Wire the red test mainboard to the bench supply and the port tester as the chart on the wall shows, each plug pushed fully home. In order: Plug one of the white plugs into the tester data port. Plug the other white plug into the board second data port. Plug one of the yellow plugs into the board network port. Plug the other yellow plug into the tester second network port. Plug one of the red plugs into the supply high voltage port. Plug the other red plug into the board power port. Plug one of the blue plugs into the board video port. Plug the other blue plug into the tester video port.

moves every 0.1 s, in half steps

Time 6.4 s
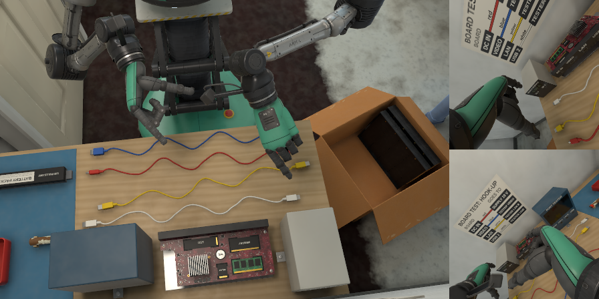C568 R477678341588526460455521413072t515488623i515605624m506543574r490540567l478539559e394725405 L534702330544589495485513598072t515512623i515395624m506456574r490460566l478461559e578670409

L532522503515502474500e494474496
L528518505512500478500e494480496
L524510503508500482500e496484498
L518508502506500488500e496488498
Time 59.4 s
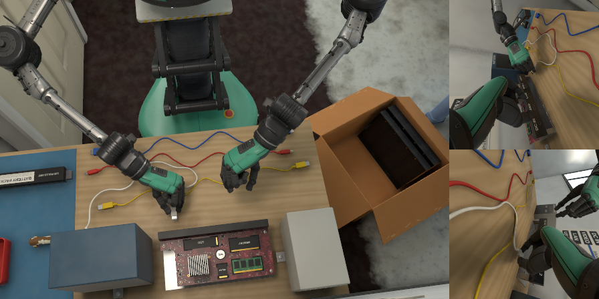C568 R470744308512574434599495512004t513532624i516558626m507545563r490543556l478542551e379690389 L511723317503581441599505512017t515475624i515431625m507457574r490460566l479461559e582672413

hold
Rt503513497
hold
hold
hold
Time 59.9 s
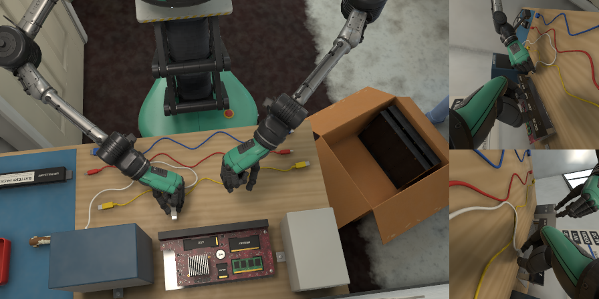C568 R470744308512574434599495512004t514532625i516558626m507545563r490543556l478542551e379690389 L511723317503581441599505512017t515475624i515431625m507457574r490460566l479461559e582672413

hold
hold
hold
hold
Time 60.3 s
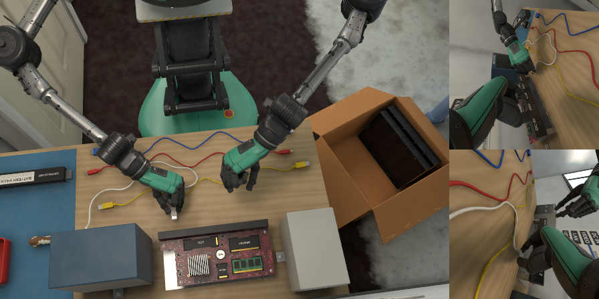C568 R470744308512574434599495512004t514532625i516558626m507545563r490543556l478542551e379690389 L511723317503581441599505512017t515475624i515431625m507457574r490460566l479461559e582672413

hold
hold
hold
hold
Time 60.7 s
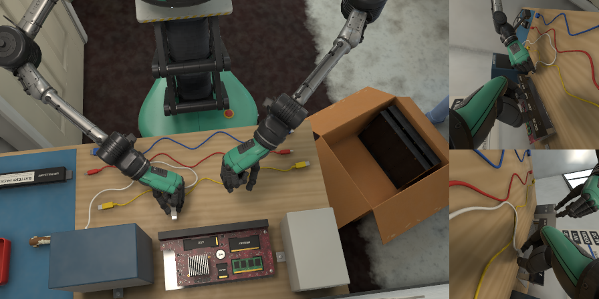C568 R470744308512574434599495512004t514532625i516558626m507545563r490543556l478542551e379690389 L511723317503581441599505512017t515475624i515431625m507457574r490460566l479461559e582672413

hold
hold
hold
hold
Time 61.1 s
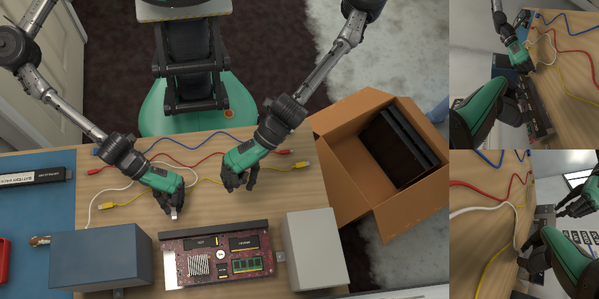C568 R470744308512574434599495512004t514532625i516558626m507545563r490543556l478542551e379690389 L511723317503581441599505512017t515475624i515431625m507457574r490460566l479461559e582672413

hold
hold
hold
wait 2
Rt501514495i502488496
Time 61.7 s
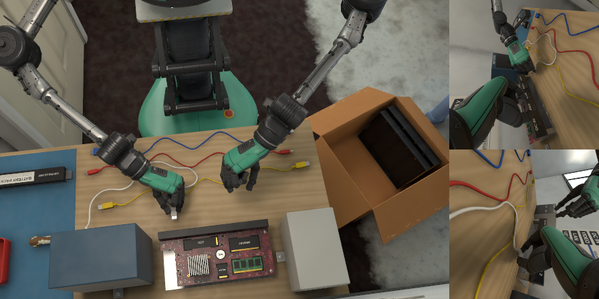C568 R470744308512574434599495512004t514532625i516558626m507545563r490543556l478542551e379690389 L511723317503581441599505512017t515475624i515431625m507457574r490460566l479461559e582672413

hold
hold
hold
hold
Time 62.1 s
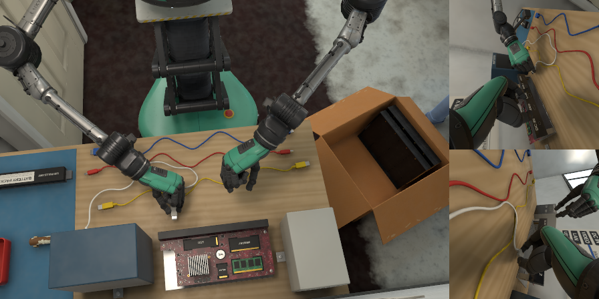C568 R470744308512574434599495512004t513533624i516558626m507545563r490543556l478542551e379690389 L511723317503581441599505512017t515475624i515431625m507457574r490460566l479461559e582672413

hold
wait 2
R496484494500502500500
R494466484500504500500
R494456478500506500500
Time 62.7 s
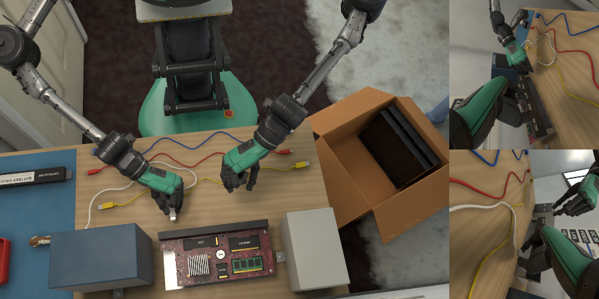C568 R470741306511574434599495511004t513533624i516558626m507545563r490543556l478542551e379689388 L511723317503581441599505512017t515475624i515431625m507457574r490460566l479461559e582672413

R497460476t502512497
R499476476500502500500e508486490
R500492478500502500500
R500502486
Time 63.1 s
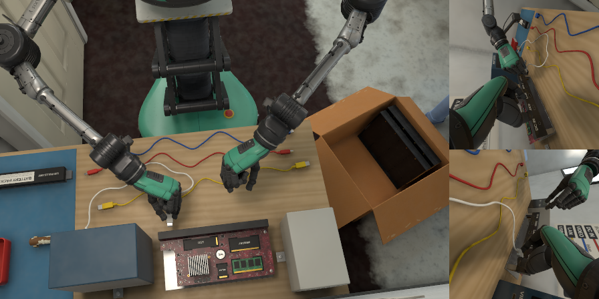C568 R469736302510574434599495509004t513532624i516558626m507545563r490543556l478542551e381687386 L511723317503581441599505512017t515475624i515431625m507457574r490460566l479461559e582672413

hold
hold
R500498502
hold
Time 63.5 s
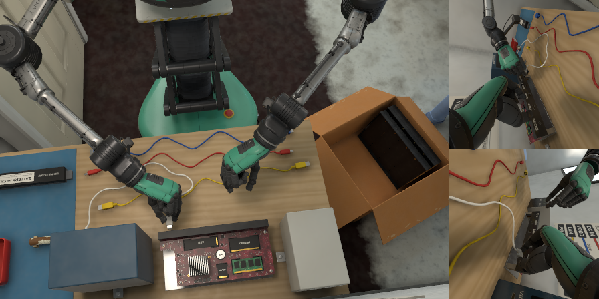C568 R469736301509574434600495508004t513532624i516558626m507545563r490543556l478542551e382687386 L511723317503581441599505512017t515475624i515431625m507457574r490460566l479461559e582672413

hold
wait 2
R504500500t503513496
R506500498
R506500498
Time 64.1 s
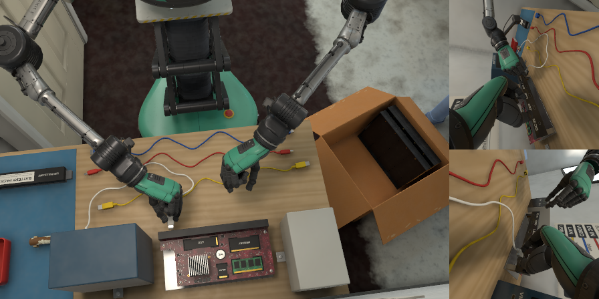C568 R470736301509574434600495508004t514532624i516558626m507545563r490543556l478542551e382687386 L511723317503581441599505512017t515475624i515431625m507457574r490460566l479461559e582672413

hold
hold
hold
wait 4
R500500498
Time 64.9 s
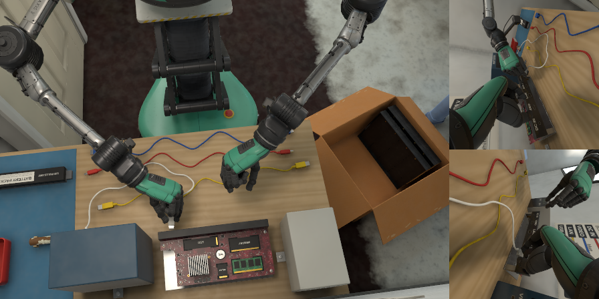C568 R470736300509574434600495508004t514533624i516558626m507545563r490543556l478542551e382687386 L511723317503581441599505512017t515475624i515431625m507457574r490460566l479461559e582672413

R502500496
R502500494
R502500494
R500500492
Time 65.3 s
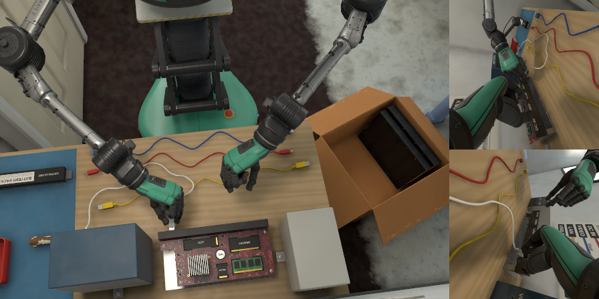C568 R471736299509574434600495508004t514533624i516558626m507545563r490543556l478542551e384687385 L511723317503581441599505512017t515475624i515431625m507457574r490460566l479461559e582672413

R500500492
R500500490
R500500490t500514495i502486495
R498500490t500516495i503483494
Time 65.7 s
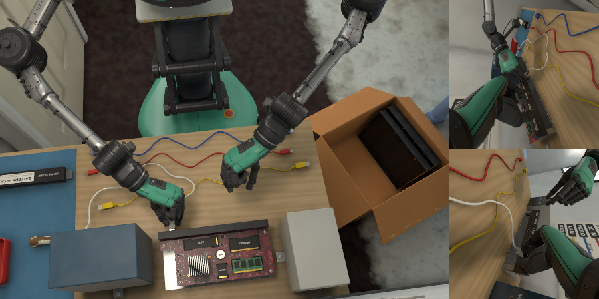C568 R471736298510574434600495508004t516533624i516559626m507545563r490543556l478542551e385688385 L511723317503581441599505512017t515475624i515431625m507457574r490460566l479461559e582672413

Rt499518494i503480493
Rt499520493i504477491
Rt500522491i505474489
Rt500524490i506472487
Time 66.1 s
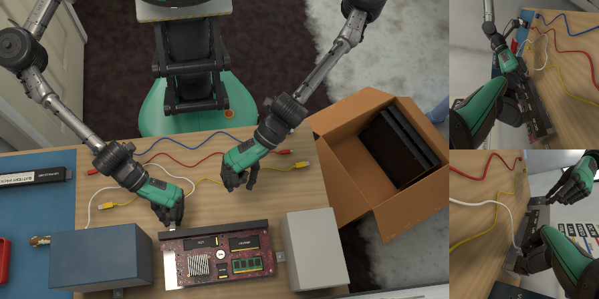C568 R471736298510575434600495508003t516534624i517559627m507545563r490543556l478542551e385688385 L511723317503581441599505512017t515475624i515431625m507457574r490460566l479461559e582672413

Ri503472487
hold
hold
hold
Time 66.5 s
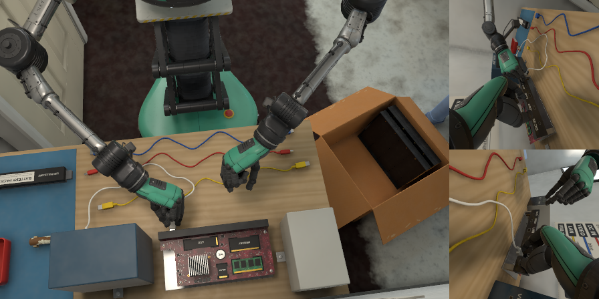C568 R471736298510575434600495508003t516534624i517559627m507545563r490543556l478542551e385688385 L511723317503581441599505512017t515475624i515431625m507457574r490460566l479461559e582672413

R496504492t500527489i504469485
R494506490t501529487i505467483
R494504488t501530486i505466482
R494500488
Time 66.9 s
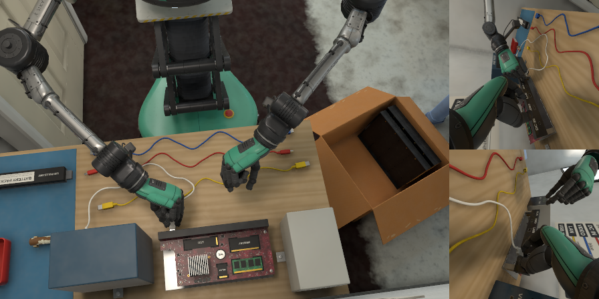C568 R471737298510575434599494509002t516535624i516559626m507545563r490543556l478542551e385688385 L511723317503581441599505512017t515475624i515431625m507457574r490460566l479461559e582672413

R496502486
R496506486
R496504486
R494498486
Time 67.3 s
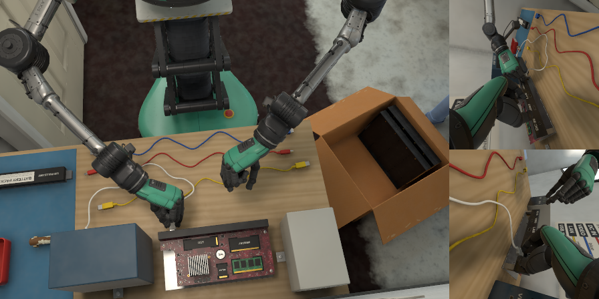C568 R471737297510575434599494509002t515535623i516559626m507545563r490543556l478542551e386688384 L510723317503581441599505512017t515475624i515431625m507457574r490460566l479461559e582672413

R494502484
R496508484
R494504484
R494500484
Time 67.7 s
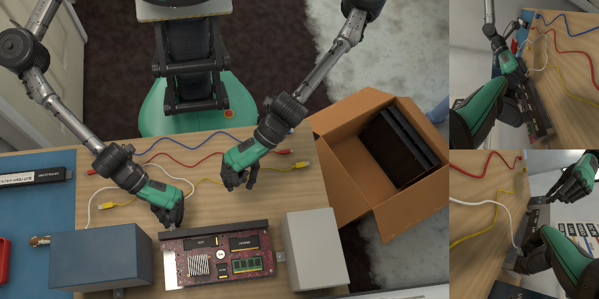C568 R471736297510575434599494509002t516535623i516559626m507545563r490543556l478542551e386688384 L510723317503581441599505512017t515475624i515431625m507457574r490460566l479461559e582672413

R496502482
R496508484
R496504488
R496502486
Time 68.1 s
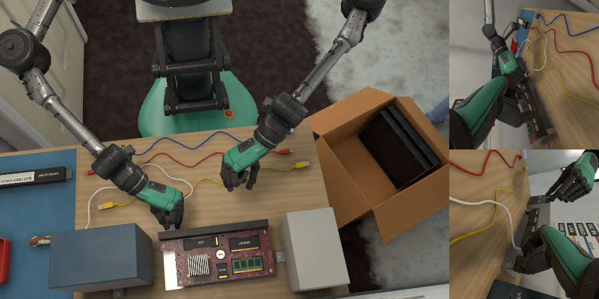C568 R471736296510575434599494509002t515535623i517558626m507545563r490543556l478542551e386689384 L510723317503581441599505512017t515475624i515431625m507457574r490460566l479461559e582672413

hold
hold
R496504490
R496502494
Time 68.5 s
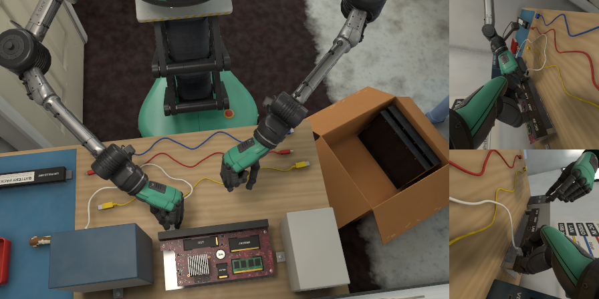C568 R471736296510575434599494509002t515534623i517558626m507545563r490543556l478542551e386689384 L510723317503581441599505512017t515475624i515431625m507457574r490460566l479461559e582672413

R496502494
hold
hold
R498500496t501523491i504474488
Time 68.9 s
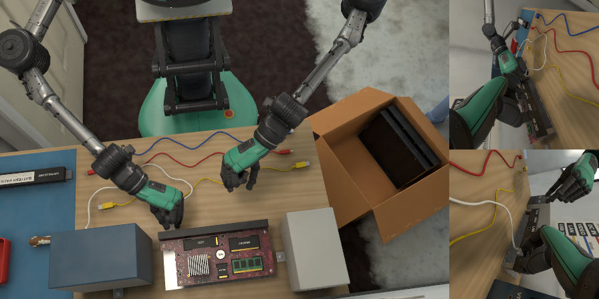C568 R471736296510575434599495509002t514534623i517558626m507545563r490543556l478542551e386688384 L511723317503581441599505512017t515475624i515431625m507457574r490460566l479461559e582672413

R500500498t500508498i501491497
R500500498t500499500i500501500
hold
Rt500499500i500502500
